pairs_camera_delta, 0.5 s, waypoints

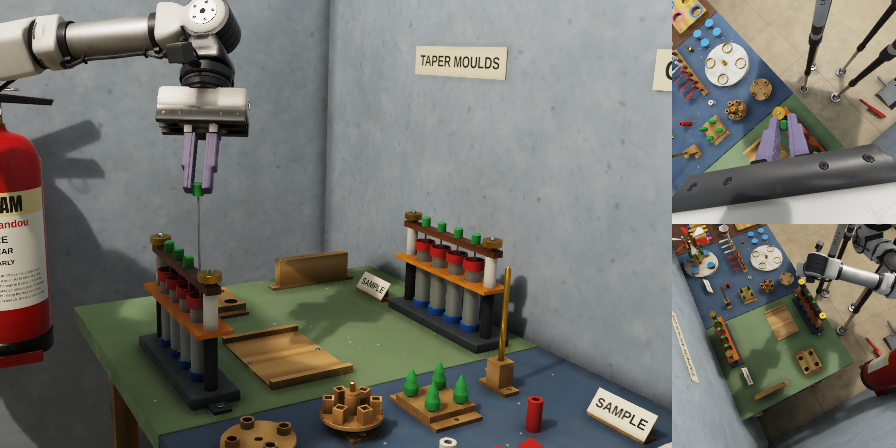R -170 -51 910, -2 95 -32, -100 -3 -1, 12. Base. Camera 1237, 3 -97 -23

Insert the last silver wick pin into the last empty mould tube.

position x=-2 y=+80 z=+19 rotation rx=+0.1 ry=+0.0 rz=+0.0 grip=-12
